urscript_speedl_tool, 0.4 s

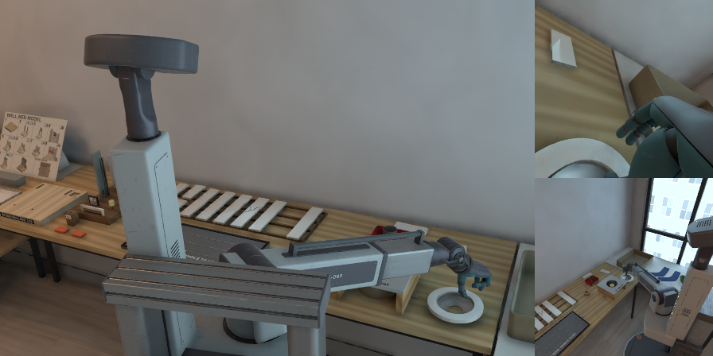R 564 1142 1525, 7 100 3, 87 -8 49, 44, tips 15 18 122, 24 76 123, 6 77 123, -8 31 78, -18 32 70. Base. Camera 1196, -3 43 90, 100 6 0

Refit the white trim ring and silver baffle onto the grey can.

speedl(in_tool([0.000, 0.000, 0.050, 0.00, 0.00, 0.00]), a=5)
rq_move(149)
set_thumb([0.001, 0.013, -0.003])
set_index([-0.001, -0.010, 0.000])
set_middle([0.000, -0.006, -0.001])
set_ring([0.000, 0.000, 0.000])
set_little([0.001, -0.001, -0.002])
set_base([0.000, 0.000, 0.000])
